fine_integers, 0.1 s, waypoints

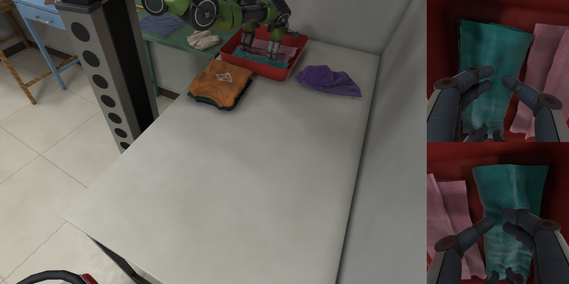R 458 320 67, 1 7 -100, -17 -98 -7, 9, tips 0 -13 144, 12 13 146, -12 13 146. L 335 345 67, 0 0 -100, 18 98 0, 11, tips 0 14 144, 12 -14 146, -12 -14 146. Base. Camera 509 -736 659, -20 62 -76, 95 30 0
45847,31960,6658,-30603,2699,-75,907,0,-1314,14438,1152,1274,14581,-1152,1332,14592,33494,34513,6708,-2761,-31259,-29,1137,0,1421,14438,1152,-1411,14582,-1151,-1442,14584,0,0,0

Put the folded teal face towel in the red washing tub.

45881,31885,5457,-30605,2697,-81,1147,0,-1514,14538,1152,1384,14650,-1152,1448,14646,33513,34494,5512,-2943,-31247,-4,684,0,1017,14287,1152,-1053,14463,-1151,-1080,14478,-31,-56,8
